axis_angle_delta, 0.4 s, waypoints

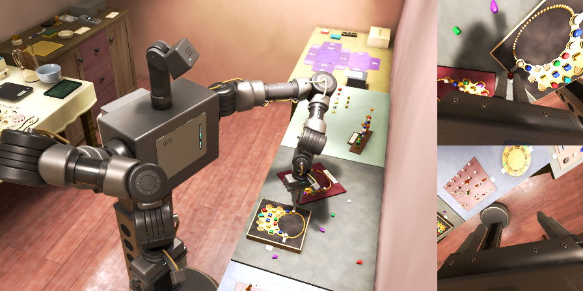R 446 -382 404, 0 0 -100, 0 -100 0, 110. L 366 370 73, 0 0 -100, -55 -83 -1, 12. Camera 898 -715 1206, -52 61 -60, 75 66 0

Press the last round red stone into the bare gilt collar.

right position: 0.0 0.0 0.0; rotation: 0.53 0.14 -0.83 0.1
left position: -2.3 -7.9 -0.8; rotation: -0.01 0.03 -1.00 19.4; gripper: 0.0
